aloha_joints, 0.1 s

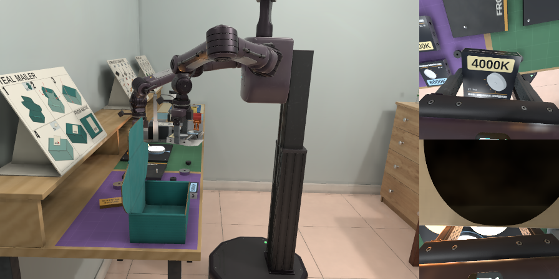R joints 82 -3 -117 31 -65 22 127, 622 -56 35, -1 8 -100, 7 -99 -8, 89. L joints 110 56 -119 123 -74 3 -39, 392 226 152, 0 0 -100, -24 -97 0, 88. Torso joints 810. Base. Camera 286 1475 504, -1 -96 -28, -100 0 3
[1.927, 0.969, -2.076, 2.152, -1.286, 0.050, -0.674, 0.80, 1.431, -0.058, -2.046, 0.542, -1.141, 0.380, 2.215, 0.81, 0.810, 0.000, 0.000, 0.000]

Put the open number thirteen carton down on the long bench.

[1.927, 0.969, -2.076, 2.152, -1.286, 0.050, -0.673, 0.76, 1.464, -0.028, -2.013, 0.602, -1.167, 0.356, 2.226, 0.81, 0.810, 0.000, 0.000, 0.000]
